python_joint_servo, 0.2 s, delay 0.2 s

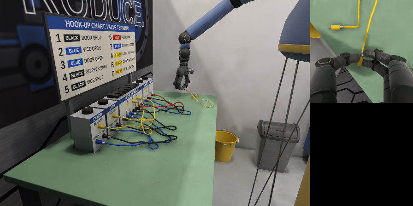R joints 68 92 -105 102 -52 -9 57, 426 -769 910, 2 -4 -100, 76 65 -1, 4, tips 0 -15 158, 15 13 160, -15 11 161. Torso joints 939. Base. Camera 673 596 1287, -3 -94 -33, -100 3 0
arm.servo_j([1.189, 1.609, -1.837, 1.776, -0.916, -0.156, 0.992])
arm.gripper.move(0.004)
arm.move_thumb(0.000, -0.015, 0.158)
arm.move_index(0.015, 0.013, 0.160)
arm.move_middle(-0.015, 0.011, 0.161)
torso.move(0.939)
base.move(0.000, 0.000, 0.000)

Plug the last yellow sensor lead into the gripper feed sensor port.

arm.servo_j([1.197, 1.610, -1.823, 1.789, -0.938, -0.159, 0.987])
arm.gripper.move(0.000)
arm.move_thumb(0.000, 0.000, 0.149)
arm.move_index(0.015, 0.000, 0.152)
arm.move_middle(-0.015, -0.003, 0.152)
